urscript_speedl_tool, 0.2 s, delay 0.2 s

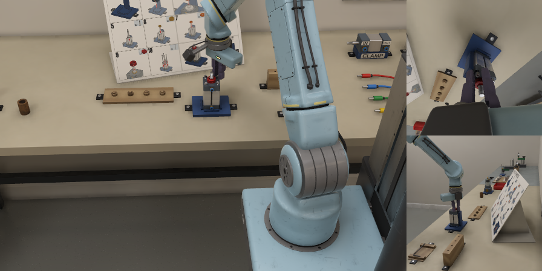R 45 790 1184, 0 100 1, 70 0 -72, 13. Camera 901, 1 66 75, 100 -1 0

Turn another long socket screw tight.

speedl(in_tool([-0.008, -0.004, 0.000, 0.01, 0.00, -1.17]), a=5)
rq_move(210)
